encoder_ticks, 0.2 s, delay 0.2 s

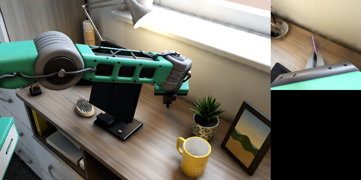R joints -21 68 14 34 -38 43 147, 649 407 59, 4 50 -87, 100 -7 1, 8. Torso joints 525. Camera 482 -399 693, 5 81 -59, 100 -6 0
1806,2823,2205,2436,1616,2536,3716,8,525

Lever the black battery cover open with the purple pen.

1875,2582,2339,2627,1665,2541,3566,0,525
